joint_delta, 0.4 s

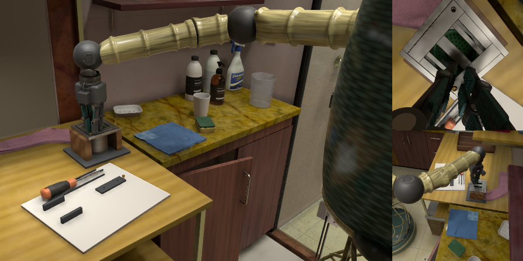R joints 83 16 82 65 88 78 -56, 909 0 122, 1 -1 -100, -96 -28 0, 14. Torso joints 819. Base. Camera 61 724 635, 48 -76 -43, -83 -56 6

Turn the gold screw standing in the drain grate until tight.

R501493494488503497322500 B500500500
